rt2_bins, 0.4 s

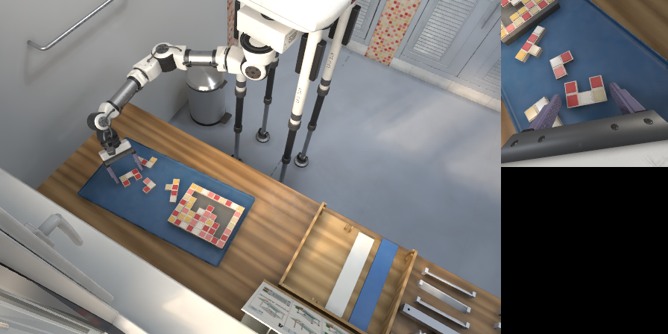R 804 -175 26, 17 57 -80, 96 -29 0, 90. Base. Camera 1126 572 1263, -44 -28 -85, -60 80 5

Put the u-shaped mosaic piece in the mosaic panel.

0 128 128 126 128 128 126 102 128 128 128
